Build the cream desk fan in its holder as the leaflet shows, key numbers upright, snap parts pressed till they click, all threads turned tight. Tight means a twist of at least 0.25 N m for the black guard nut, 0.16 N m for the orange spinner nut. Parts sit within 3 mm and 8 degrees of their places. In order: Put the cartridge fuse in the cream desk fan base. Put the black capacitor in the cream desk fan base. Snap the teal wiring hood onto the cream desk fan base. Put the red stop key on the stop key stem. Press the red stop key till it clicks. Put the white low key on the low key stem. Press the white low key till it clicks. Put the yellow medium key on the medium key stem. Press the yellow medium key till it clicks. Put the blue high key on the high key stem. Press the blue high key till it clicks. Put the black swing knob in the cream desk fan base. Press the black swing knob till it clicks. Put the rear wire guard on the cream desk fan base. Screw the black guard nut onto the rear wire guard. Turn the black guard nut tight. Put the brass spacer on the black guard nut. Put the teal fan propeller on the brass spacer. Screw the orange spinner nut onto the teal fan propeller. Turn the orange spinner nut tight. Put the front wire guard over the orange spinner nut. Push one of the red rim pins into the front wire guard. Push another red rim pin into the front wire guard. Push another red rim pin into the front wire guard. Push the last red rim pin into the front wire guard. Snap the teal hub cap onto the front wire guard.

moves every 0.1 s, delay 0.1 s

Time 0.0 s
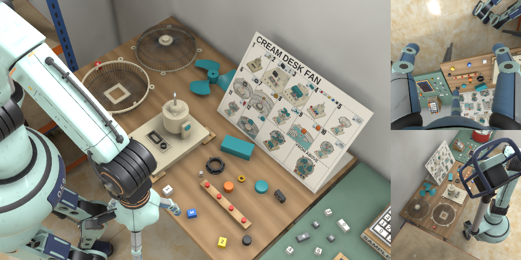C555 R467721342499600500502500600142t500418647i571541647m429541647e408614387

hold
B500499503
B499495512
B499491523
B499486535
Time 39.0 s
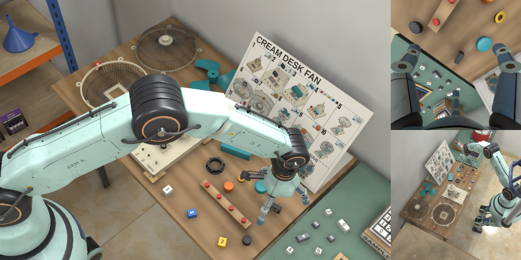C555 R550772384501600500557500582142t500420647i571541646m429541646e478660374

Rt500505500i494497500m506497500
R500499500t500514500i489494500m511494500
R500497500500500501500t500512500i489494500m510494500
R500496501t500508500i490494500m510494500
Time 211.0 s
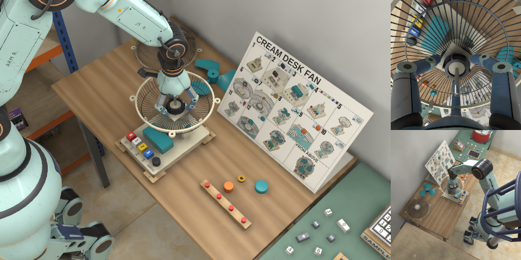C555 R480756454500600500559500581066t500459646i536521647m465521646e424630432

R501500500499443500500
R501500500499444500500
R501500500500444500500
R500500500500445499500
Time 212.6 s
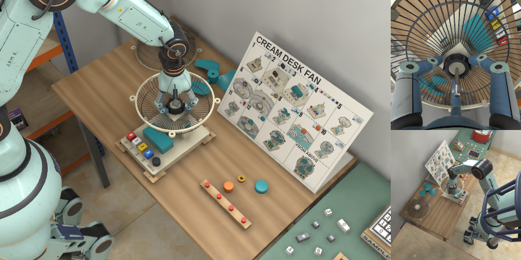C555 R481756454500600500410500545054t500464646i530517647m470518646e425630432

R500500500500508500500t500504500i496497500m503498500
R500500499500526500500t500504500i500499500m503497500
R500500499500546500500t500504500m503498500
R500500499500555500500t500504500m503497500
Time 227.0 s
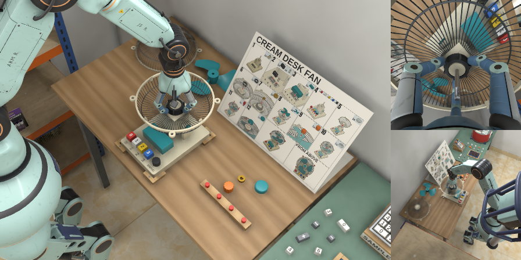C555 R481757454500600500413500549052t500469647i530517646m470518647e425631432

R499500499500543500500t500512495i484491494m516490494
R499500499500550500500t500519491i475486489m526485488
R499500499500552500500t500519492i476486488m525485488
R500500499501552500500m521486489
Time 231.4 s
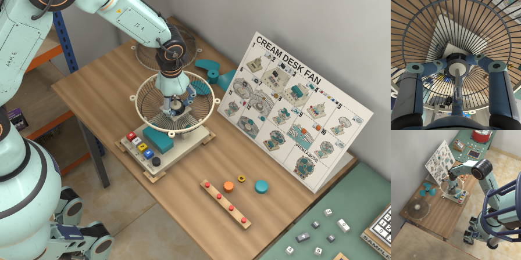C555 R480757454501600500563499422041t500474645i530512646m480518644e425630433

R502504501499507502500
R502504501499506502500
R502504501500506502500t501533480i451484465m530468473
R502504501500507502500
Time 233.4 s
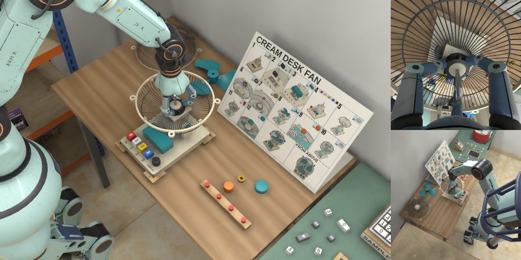C555 R480757455502600499558498418040t500474645i529513646m479517644e424630433

Rt502533480m527463473
Rt501531481i450486463m528465473
R501500500500500501500t501516493i470490486m515480491
R501499500500494501500t500499500i500501500m500500501
R500499501500493500500t500498500i502501500m499502500
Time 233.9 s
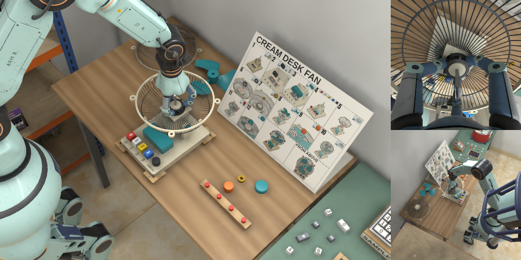C555 R480757454501600500560499420041t500473645i528513646m478516644e425630433

R500499501t500497500i505502500m498503500
R500499500t500490500i509505500m492505500
R500498500t500487501i507506500m489504501
R500493500t500491501i503504500m490502501
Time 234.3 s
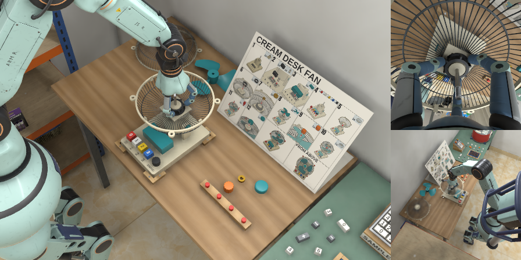C555 R480757455502600500564499423056t500465645i535517646m472520645e424630432

R500485500i500502501m495500501
R500476500500502500500m498499501
R500466500500505500500
R500464500500507501500
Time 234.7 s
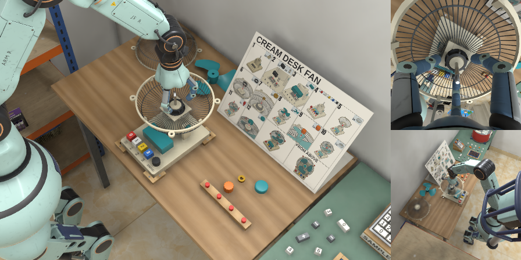C555 R480748455502600500562499422066t500459646i536520647m465521646e421627431

R500467500500506501500
R500475500500505500500
R500483500500503500500
R500491500
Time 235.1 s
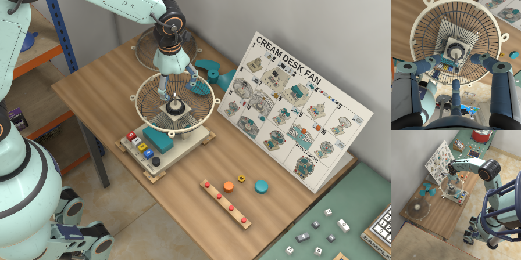C555 R480735455502600500555499416066t500459646i536520647m465521647e413621427

hold
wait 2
Rt500497502i502502501m497501501
Rt500486504i511507503m488506503
Rt500475503i524514502m476514502
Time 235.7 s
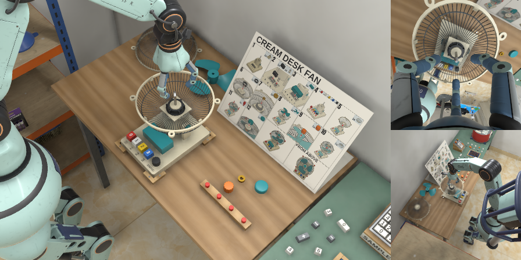C555 R480734455501600500555499416067t500458647i536520647m464521647e413621427

Rt500469500i530517499m470517499
R500500500500501500500t500474497i524514497m476514497
Rt500484497
hold
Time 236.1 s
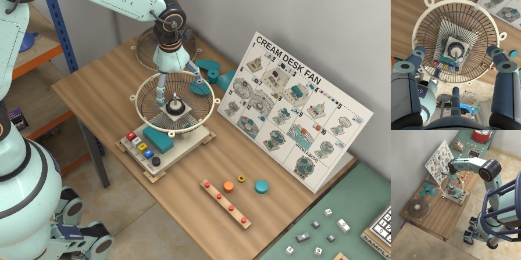C555 R480734455501600500555499416136t500425649i566538648m434538648e413621427

Rt500498499
Rt500501500i499500500m501500500
R504498496500499500500t500513500i490494500m510494500
R511495490500497500500
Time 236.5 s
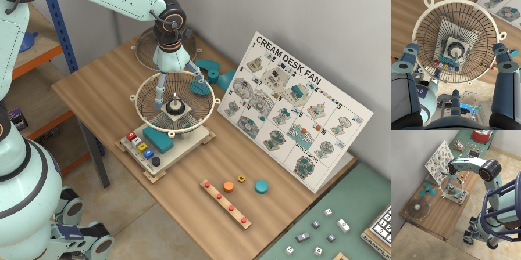C555 R480734455501600500554499416142t500418647i571541647m429541647e413621427

R521497481500496500500t500510499i492495499m508495499
R532501473500495500500t500506499i492496499m508495499
R538505468500494500500t500505499i491495499m509495499
R540507465499493500500t500505500i490495500m510494500
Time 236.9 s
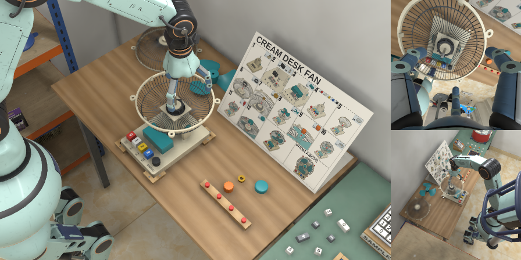C555 R489733447501600500559499419119t500433647i558534647m442533647e418623425

R540507465499493500500t500506500i490494500m511494500
R540508466500493499500t500507500i489494500m511494500
R539512466500493499500t500508500i490494500m511494500
R538516466499493500500t500508500i490494496m511494495
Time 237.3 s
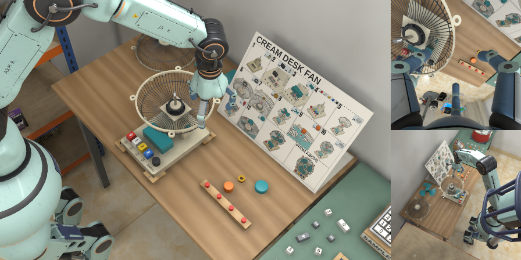C555 R507736432500600500567500426094t500441646i546527647m455526646e431631421

R536522468499493500500t500508500i490494492m510494492
R534529471500493499500t500508500i488493487m512493487
R529537476500493499500t500511497i489494490m510494491
R523544481500493499500t500512492i490494494m509495494
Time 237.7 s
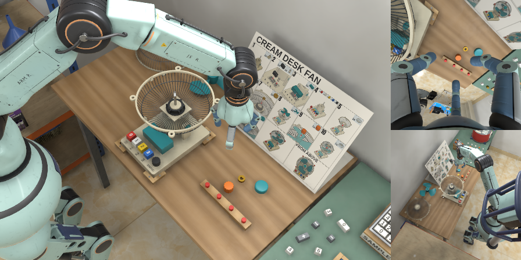C555 R522745418500600500575500434065t500451646i531518638m469518638e444644415

R515549487500494499500t500512489i497498498m502499498
R509552492499493499500t500512489i496498499m503498499
R504550497499493499500t500510494i498499500
R501547500500494499500t500507497
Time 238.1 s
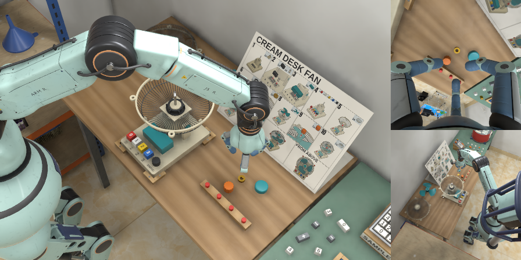C555 R530766411500600500581500442043t500467635i524514633m476514632e455660412

R500534501500496499500t500500502i496497498m504498498
R500521501500498500500t500505499i485491491m515492492
R500511500500499500500t500499499i501500500m500500501
R500505500500499499500t500506497i500500501m501499500
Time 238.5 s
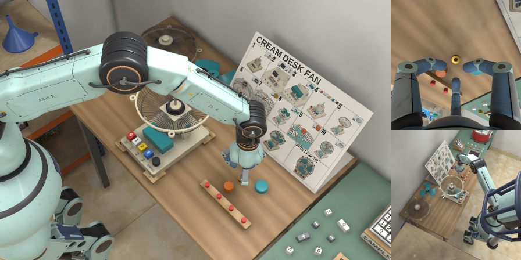C555 R530781411499600500585500447029t500473634i517510630m483510630e459669412

R499502500t500501500i508505504m493504504
Rt500500501
Rm496502502
hold
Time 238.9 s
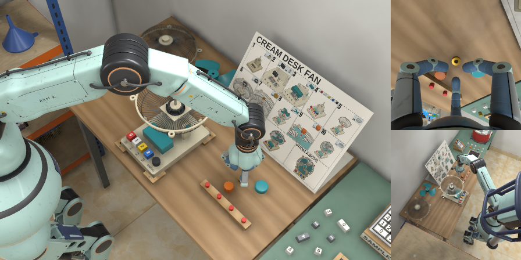C555 R530783411500600500586500448031t500476632i520512632m480511632e459670412

hold
R501505500
R501511500
R501515500
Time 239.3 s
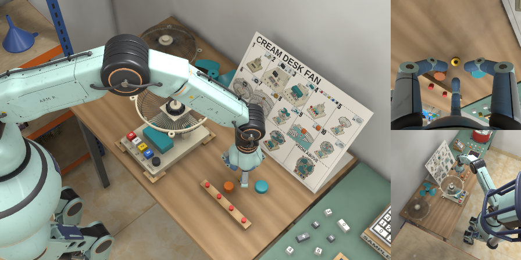C555 R530785411500600500586500448034t500475633i522513632m479512633e460671412

R500517500
R500516500
R499514499
R500509500
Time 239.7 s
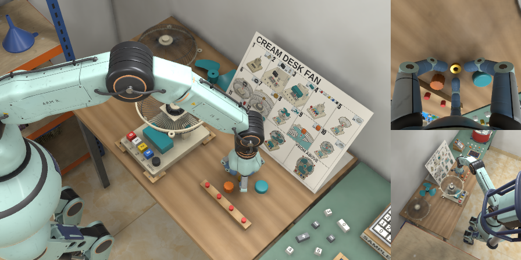C555 R530791411500600500586500448034t500475633i522513632m479512633e461675412

R500506500
R500503500
R500502500
hold
R500501500500500501500
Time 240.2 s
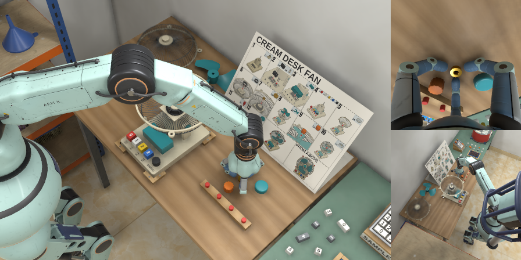C555 R530793411500600500586500448034t500475632i522513632m479512632e461677412

hold
hold
hold
Rt500506500i496498500m504498500
hold
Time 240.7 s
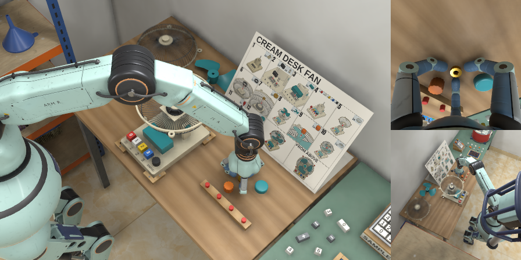C555 R530793411499600500586500448034t500475633i522513632m479512632e462678412

Rt500505500m504498500
Rt500503500i496498500m504498500
Rt500503500i496498500m504498500
Ri496498500m504498500
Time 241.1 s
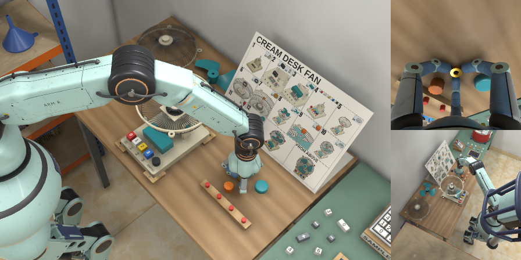C555 R530794411499600500586500448022t500482632i517510632m484509632e462678412

Rt500503500i496497500m504498500
Rt500499500i500499500m501500500
Rt500501499i497498498m503498498
Rt500503497i495497496m505497496
R500495500t500503498
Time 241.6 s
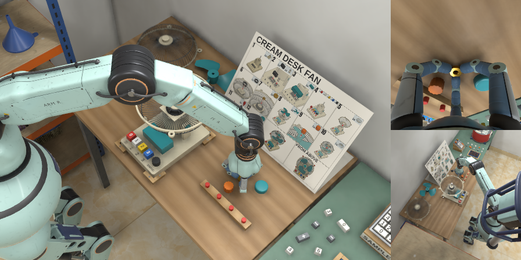C555 R530793411500600500586500448019t500482632i515509632m486508632e462678412

R500485500t500504498
R500472500i495498498m505497498
R500461500500499500500
R499453501
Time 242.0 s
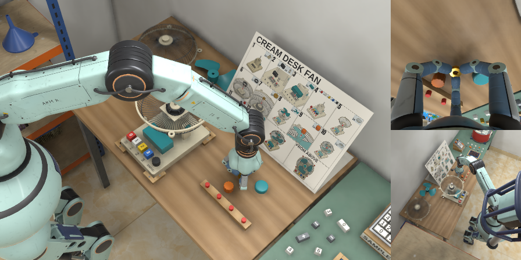C555 R530787411500600500586500448017t500483632i514508632m486508632e460673412

R496451503500499500500
R493450506
R488453511500499500500
R482455516
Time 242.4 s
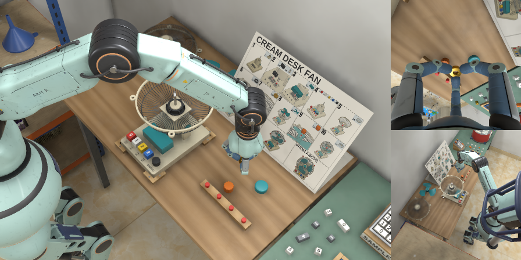C555 R529766413501600500586499449017t500483632i514509632m486508632e454658413

R477460520500499501500
R473466524
R469473527500499501500
R466477530
